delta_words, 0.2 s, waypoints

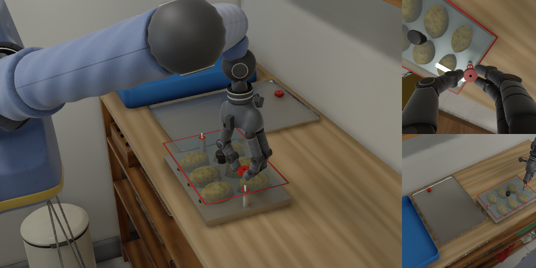R 50 826 1374, 1 100 1, 75 0 -66, 21, tips 0 -22 176, 15 21 178, -15 23 178. Base. Camera 958, -3 47 88, 100 6 0

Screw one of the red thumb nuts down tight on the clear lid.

R left 2 down 7 near 9 tipnear 1 close 14t500512496i500492497m500489497 B500500500
